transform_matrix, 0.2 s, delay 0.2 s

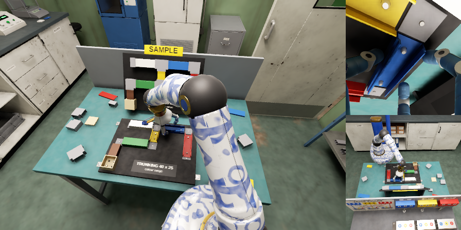R 505 246 894, 20 -19 -96, 98 -2 21, 59, tips 0 -38 145, 31 20 146, -33 20 146. Base. Camera 17 161 1553, 65 8 -76, 12 -99 0
matrix: 0.056 0.978 0.201 0.505 0.981 -0.016 -0.193 0.246 -0.185 0.208 -0.960 0.894; gripper: 0.059; thumb: 0.000 -0.038 0.145; index: 0.031 0.020 0.146; middle: -0.033 0.020 0.146
base: 0.000 0.000 0.000

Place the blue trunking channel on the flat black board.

matrix: 0.056 0.977 0.204 0.505 0.981 -0.016 -0.194 0.246 -0.186 0.211 -0.960 0.894; gripper: 0.069; thumb: 0.000 -0.047 0.148; index: 0.035 0.020 0.147; middle: -0.035 0.020 0.146
